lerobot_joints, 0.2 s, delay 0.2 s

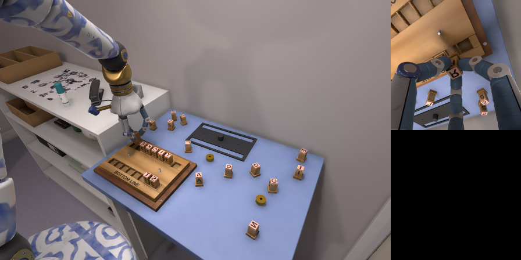R joints -43 32 -17 99 11 50 -9, 468 243 86, 0 0 -100, 86 51 0, 16, tips 0 -16 146, 11 7 145, -15 10 146. Torso joints 512. Base. Camera 131 -263 510, 64 49 -60, 57 -82 -6
{"j1.pos": -43.3, "j2.pos": 32.3, "j3.pos": -16.5, "j4.pos": 99.3, "j5.pos": 11.2, "j6.pos": 50.0, "j7.pos": -8.6, "grip.pos": 11, "thumb_x.pos": 0.0, "thumb_y.pos": -16.4, "thumb_z.pos": 146.2, "index_x.pos": 11.1, "index_y.pos": 6.6, "index_z.pos": 145.0, "middle_x.pos": -15.3, "middle_y.pos": 9.5, "middle_z.pos": 146.1, "t1.pos": 512.4, "forward.pos": 0.0, "left.pos": 0.0, "turn_left.pos": 0.0}

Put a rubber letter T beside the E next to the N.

{"j1.pos": -43.0, "j2.pos": 33.3, "j3.pos": -16.2, "j4.pos": 99.7, "j5.pos": 11.5, "j6.pos": 48.7, "j7.pos": -8.9, "grip.pos": 0, "thumb_x.pos": 0.0, "thumb_y.pos": -13.2, "thumb_z.pos": 145.0, "index_x.pos": 9.9, "index_y.pos": 5.5, "index_z.pos": 144.7, "middle_x.pos": -11.9, "middle_y.pos": 5.5, "middle_z.pos": 144.2, "t1.pos": 512.5, "forward.pos": 0.0, "left.pos": 0.0, "turn_left.pos": 0.0}
